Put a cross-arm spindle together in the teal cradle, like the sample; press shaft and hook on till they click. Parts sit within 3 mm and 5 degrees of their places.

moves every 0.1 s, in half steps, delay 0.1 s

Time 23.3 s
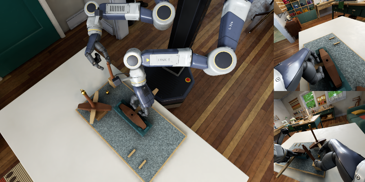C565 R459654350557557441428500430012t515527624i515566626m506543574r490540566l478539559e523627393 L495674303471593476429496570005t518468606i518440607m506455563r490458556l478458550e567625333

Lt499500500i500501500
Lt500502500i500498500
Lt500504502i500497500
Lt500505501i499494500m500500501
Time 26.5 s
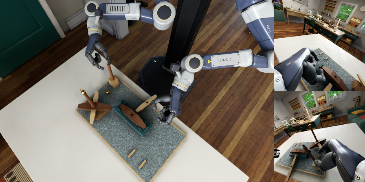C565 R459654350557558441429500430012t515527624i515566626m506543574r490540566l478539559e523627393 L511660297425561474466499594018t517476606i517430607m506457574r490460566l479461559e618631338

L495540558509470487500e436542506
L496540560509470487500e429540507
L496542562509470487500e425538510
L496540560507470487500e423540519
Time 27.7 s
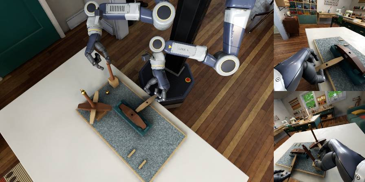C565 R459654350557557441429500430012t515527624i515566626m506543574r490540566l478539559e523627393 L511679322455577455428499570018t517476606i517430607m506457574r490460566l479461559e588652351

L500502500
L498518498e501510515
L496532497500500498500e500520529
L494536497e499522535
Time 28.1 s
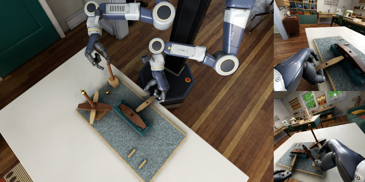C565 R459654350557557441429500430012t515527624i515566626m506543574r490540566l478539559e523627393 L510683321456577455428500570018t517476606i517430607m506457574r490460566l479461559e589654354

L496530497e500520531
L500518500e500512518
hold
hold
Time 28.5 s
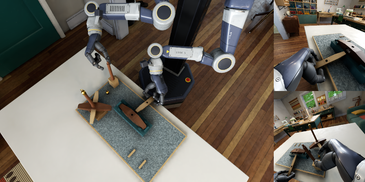C565 R459654350557557441429500430012t515527624i515566626m506543574r490540566l478539559e523627393 L510687320456577455428500570018t517476606i517430607m506457574r490460566l479461559e589657358

Lt500496500i500504500
Lt500495500
Li500505501
Li500505500
Li501505500
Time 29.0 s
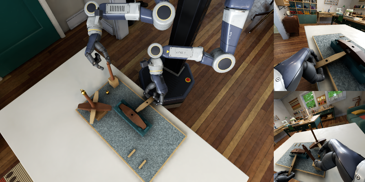C565 R459654350557557441429500430012t515527624i515566626m506543574r490540566l478539559e523627393 L510687320456577455428500570012t517472607i517434608m506457574r490460566l479461559e589657358

Lt500499500i501505500
Lt500498500i501505500
Lt500496500i500503500
Lt500498498i500502498r500500499
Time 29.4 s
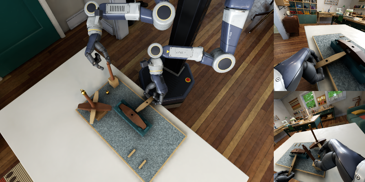C565 R459654350557557441429500430012t515527624i515566626m506543574r490540566l478539559e523627393 L510687320456577455428500570008t517471607i518439608m506457574r490460566l479461559e589657358

Lt501495497i501505497m500500497r500500497l500499498
Lt501493496i502508495l501500497
Lm500500497r500500497
Lt500492497i501510496m500500497r500500497l501500497
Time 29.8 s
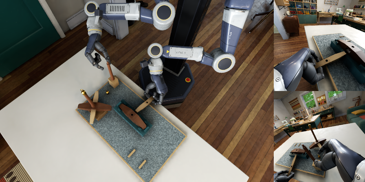C565 R459654350557557441429500430012t515527624i515566626m506543574r490540566l478539559e523627393 L510687320456577455428500570007t518469606i519438608m506457571r490460563l479461557e589657358

Lm500500497r500500497
Lm500500497r500500497l500500498
Li502510495m500500497r500500497l500500498
hold
L500496502m500500497r500499497l500499498
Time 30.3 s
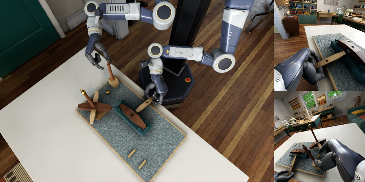C565 R459654350557557441429500430012t515527624i515566626m506543574r490540566l478539559e523627393 L510687320456577455428500570007t518469607i518439608m506456567r490460559l479461554e589657358

L501486504505500495500
L505472505510500490500m500500497
L506466503515498485500
L504466503521498478500m500499498r499499499l500499499
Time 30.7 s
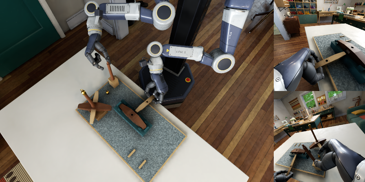C565 R459654350557557441429500430012t515527624i515566626m506543574r490540566l478539559e523627393 L511683321460582459428500570007t518469607i518439608m506456564r490459557l479460552e586655355

L501466504523500476500
L499464504521500478500e453498511
L493466503515500485500m500499500r500498499l500499499e450528559
L499484504512500490500e455538585
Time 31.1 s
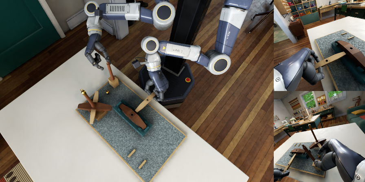C565 R459654350557557441428500430012t515527624i515566626m506543574r490540566l478539559e523627393 L511676322475593473428500569007t518469607i518439608m506455563r490459556l478459551e575655358

L511498504506500491500e475528566
L512504502501498494500e492510529
Le497502506
hold
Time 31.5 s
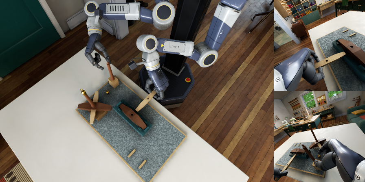C565 R459654350557557441429500430012t515527624i515566626m506543574r490540566l478539559e523627393 L512675322480595478427501569007t518469607i518439608m506455563r490457556l478458550e572659367

L500498500
L498498498497500504500
L495500495495500505500
L494500491495500505500
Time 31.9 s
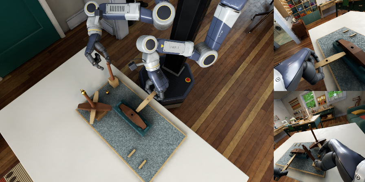C565 R459654350557557441429500430012t515527624i515566626m506543574r490540566l478539559e523627393 L512676322479595477427501569007t518469607i518439608m506455563r490457556l478458550e572659367

L490498488
L487498485
L486498487
L491498492
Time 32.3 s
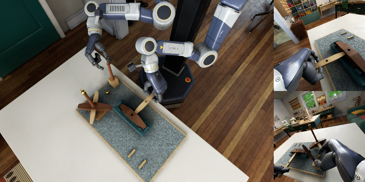C565 R459654350557557441428500430012t515527624i515566626m506543574r490540566l478539559e523627393 L509676318477594475427501569007t518469607i518439608m506455563r490457556l478458550e571658366

L496498497
hold
hold
L491500492
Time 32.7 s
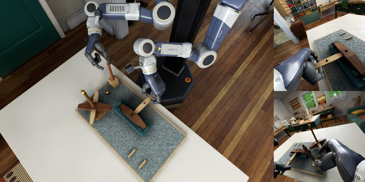C565 R459654350557557441429500430012t515527624i515566626m506543574r490540566l478539559e523627393 L508676317477594475427501569007t518469607i518439608m506455563r490457556l478458550e570657365

L479500482500502498500
L474498475
L471498470
L469498470
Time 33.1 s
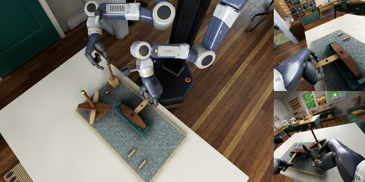C565 R459654350557557441428500430012t515527624i515566626m506543574r490540566l478539559e523627393 L503676313478594475428501569007t518469607i518439608m506455563r490457556l478458550e565654362

L471498470
L474498475
L480498480
L485498483
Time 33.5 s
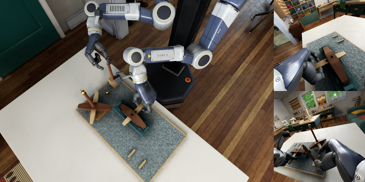C565 R459654350557557441428500430012t515527624i515566626m506543574r490540566l478539559e523627393 L497676306478594476428501569007t518469607i518439608m506455563r490457556l478458550e560650359

L487498485
hold
L498498500
hold
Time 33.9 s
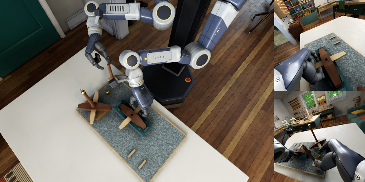C565 R459654350557557441428500430012t515527624i515566626m506543574r490540566l478539559e523627393 L494676303478594475428501569007t518469607i518439608m506455563r490457556l478458550e558648358

hold
Lt500494497i501508496
Lt500498499i500503499
Lt500501500i500499500
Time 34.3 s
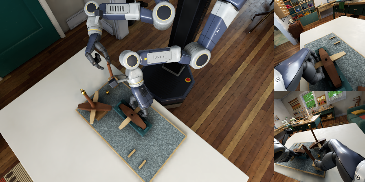C565 R459654350557557441429500430012t515527624i515566626m506543574r490540566l478539559e523627393 L494676303478594475428501569007t518469607i518439608m506455563r490457556l478458550e558648358

Lt500503500i500498500
Lt500504500i500497499
Lt500505502i500496500
Lt499506500i499492500m500501505r500502504l500501503
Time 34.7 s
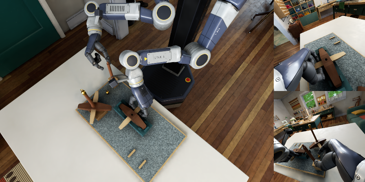C565 R459654350557557441429500430012t515527624i515566626m506543574r490540566l478539559e523627393 L494676303478594475428501569013t518473607i518435608m506455563r490457556l478458550e558648358

Lt499504500i499494500m500502507r500501504
Lm500502507r500502507l501502506
Lt500500499m500500506l500501503
L502494502m500500505r500500504
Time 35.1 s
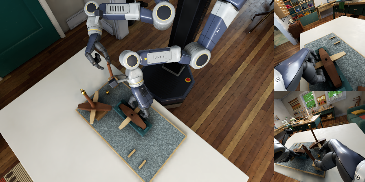C565 R459654350557557441429500430012t515527624i515566626m506543574r490540566l478539559e523627393 L494676303478594475428501569019t517477607i517429608m506457570r490459562l478460556e558648358

L504478501500502502500r500500502l500500502
L507462497497504506500r500500502
L516462493494510511500
L525470489490518518500r500500502l500500502
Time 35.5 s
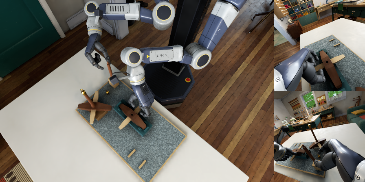C565 R458654350557557441429500430012t515527624i515566626m506543574r490540566l478539559e523627393 L496669302472593474431500572019t517477606i517429608m506457574r490459565l478460558e561649358

L527476485488520522500e564532508
L529482485488520522500
L527484487488522522500l501500501
L527484487488522522500
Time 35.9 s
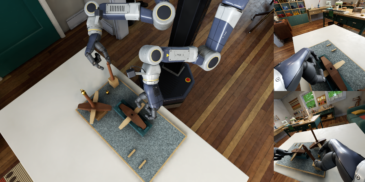C565 R459654350557557441429500430012t515527624i515566626m506543574r490540566l478539559e523627393 L501665299453584472444496583019t517477606i517429608m506457574r490459566l478460559e575657361

L527484485488522522500
L527484485487522524500
L527484485487522524500
L525484485488520522500
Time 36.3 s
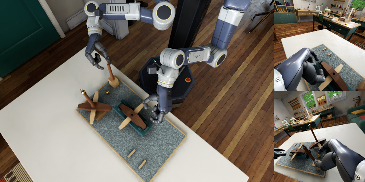C565 R459654350557557441429500430012t515527624i515566626m506543574r490540566l478539559e523627393 L506661295435571475460496592019t517477606i517429608m506457574r490459566l479460560e586663371

L525486487488520520500
L523488488488518520500
L518490489491514517500
L511492494494510511500
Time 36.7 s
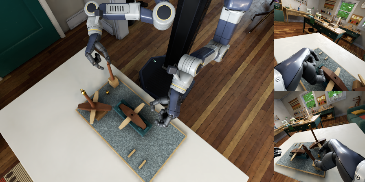C565 R459654350557557441429500430012t515527624i515566626m506543574r490540566l478539559e523627393 L511658292422559479473499596019t517477606i517429608m506457574r490459566l479460560e592665379

L504494499
L502496500
hold
hold
R513500488
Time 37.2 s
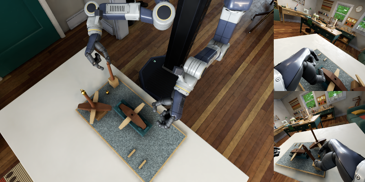C565 R459654350557557441429500430012t515527624i515566626m506543574r490540566l478539559e523627393 L511657291420557480475500597019t517477606i517429608m506457574r490459566l479460560e592665380

R524500472t500504500i500495500
R528500471t500505500
R523500476500500498500t500505500i500494500e520488500
R513498488t500504500i501494500e511488498
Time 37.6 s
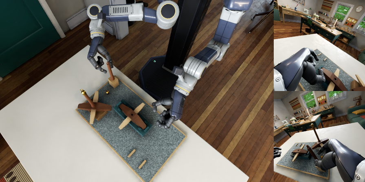C565 R463654345557557442429500430007t515531624i515562626m506543574r490540566l478539559e528625393 L511657291421557480475500597019t517477606i517429608m506457574r490459566l479460560e592665380

R504498499500500500500t500504500i501494500
Rt500504500i501494500
Rt500501499i500497499
Rt501506498i501493497m500500499r500500499l501500499
